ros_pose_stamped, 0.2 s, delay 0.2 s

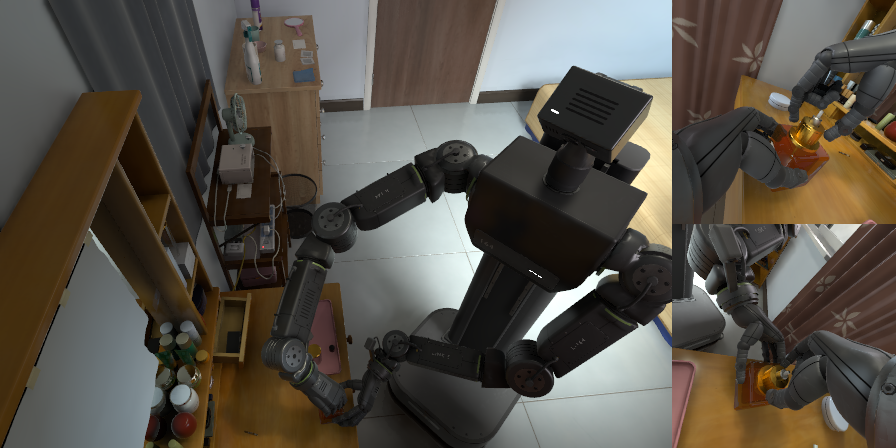R 562 -137 841, 0 -1 -100, -29 96 -1, 21, tips 12 16 104, 12 62 105, 5 36 62, -8 34 55, -18 33 50. L 549 -131 792, 72 -57 -41, -62 -78 -1, 53, tips 16 -9 105, 17 -76 107, 4 -74 106, -10 -75 102, -23 -72 92. Base. Camera 771 92 1805, -47 -46 -75, -70 72 0
right_pose: {position: {x: 0.5620, y: -0.1371, z: 0.8410}, orientation: {x: 0.149, y: -0.989, z: 0.006, w: 0.002}}
right_gripper: {position: 0.0209}
right_thumb: {thumb_x: 0.0125, thumb_y: 0.0158, thumb_z: 0.1045}
right_index: {index_x: 0.0123, index_y: 0.0624, index_z: 0.1052}
right_middle: {middle_x: 0.0052, middle_y: 0.0363, middle_z: 0.0623}
right_ring: {ring_x: -0.0081, ring_y: 0.0339, ring_z: 0.0554}
right_little: {little_x: -0.0177, little_y: 0.0328, little_z: 0.0499}
left_pose: {position: {x: 0.5489, y: -0.1311, z: 0.7918}, orientation: {x: 0.791, y: -0.278, z: 0.515, w: 0.178}}
left_gripper: {position: 0.0533}
left_thumb: {thumb_x: 0.0160, thumb_y: -0.0089, thumb_z: 0.1048}
left_index: {index_x: 0.0168, index_y: -0.0756, index_z: 0.1073}
left_middle: {middle_x: 0.0042, middle_y: -0.0738, middle_z: 0.1059}
left_ring: {ring_x: -0.0100, ring_y: -0.0745, ring_z: 0.1024}
left_little: {little_x: -0.0225, little_y: -0.0724, little_z: 0.0925}
base: {forward: 0.0000, left: 0.0000, turn_left: 0.000}

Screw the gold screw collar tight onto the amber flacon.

right_pose: {position: {x: 0.5624, y: -0.1375, z: 0.8411}, orientation: {x: 0.152, y: -0.988, z: 0.005, w: 0.003}}
right_gripper: {position: 0.0099}
right_thumb: {thumb_x: 0.0126, thumb_y: 0.0230, thumb_z: 0.1045}
right_index: {index_x: 0.0129, index_y: 0.0544, index_z: 0.1048}
right_middle: {middle_x: 0.0052, middle_y: 0.0363, middle_z: 0.0624}
right_ring: {ring_x: -0.0081, ring_y: 0.0339, ring_z: 0.0552}
right_little: {little_x: -0.0175, little_y: 0.0328, little_z: 0.0496}
left_pose: {position: {x: 0.5497, y: -0.1311, z: 0.7904}, orientation: {x: 0.791, y: -0.278, z: 0.515, w: 0.176}}
left_gripper: {position: 0.0380}
left_thumb: {thumb_x: 0.0139, thumb_y: -0.0351, thumb_z: 0.0997}
left_index: {index_x: 0.0172, index_y: -0.0681, index_z: 0.1078}
left_middle: {middle_x: 0.0041, middle_y: -0.0612, middle_z: 0.1044}
left_ring: {ring_x: -0.0100, ring_y: -0.0722, ring_z: 0.1025}
left_little: {little_x: -0.0236, little_y: -0.0733, little_z: 0.0922}
